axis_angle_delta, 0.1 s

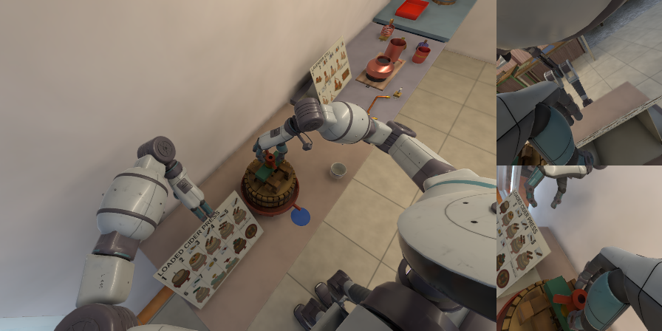R 609 -93 345, -1 0 -100, 72 70 0, 42, tips 21 27 153, 30 89 155, 6 89 155. L 620 252 352, -1 0 -100, 98 17 -1, 61, tips 22 -17 153, 30 -99 155, 6 -99 155. Base. Camera 244 264 1104, 44 -30 -85, -64 -77 -6

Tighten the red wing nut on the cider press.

right position: -0.4 0.4 0.0; gripper: 4.6; thumb: 0.1 -0.3 0.0; index: 0.0 0.3 0.0; middle: 0.0 0.3 0.0
left position: 0.0 0.0 0.0; gripper: 6.2; thumb: 0.0 0.0 0.0; index: 0.0 0.0 0.0; middle: 0.0 0.0 0.0
base: 0.0 0.0 0.0
